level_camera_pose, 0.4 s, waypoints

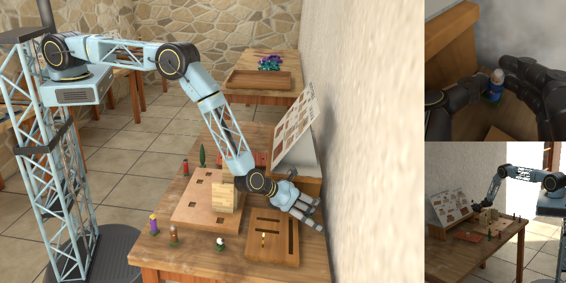R 347 732 944, 83 51 21, 26 -3 -97, 16, tips 0 -20 175, 30 13 176, 0 19 178, -30 111 168. Camera 789, -1 45 90, 100 2 0
R587683486583551521526497403016t500500500i500500500m500500500r500500500

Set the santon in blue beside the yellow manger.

R586682485583551521526497403001t500506498i500498500m500489497r500492505
